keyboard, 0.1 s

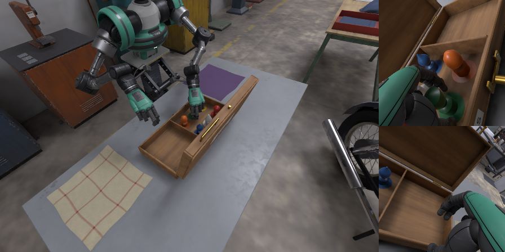R -191 534 517, 7 100 -6, 64 -9 -76, 51, tips 15 14 124, 24 80 125, 6 80 125, -10 40 66, -21 39 60. L -9 655 657, 1 100 -9, -15 9 98, 46, tips 15 -15 125, 24 -75 125, 6 -75 125, -10 -41 61, -22 -39 56. Base. Camera 681, -4 75 66, 100 5 0

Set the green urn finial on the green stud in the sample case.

L> r2 z2 thumb -1 2 -1 index 0 -3 0 middle 0 -2 0
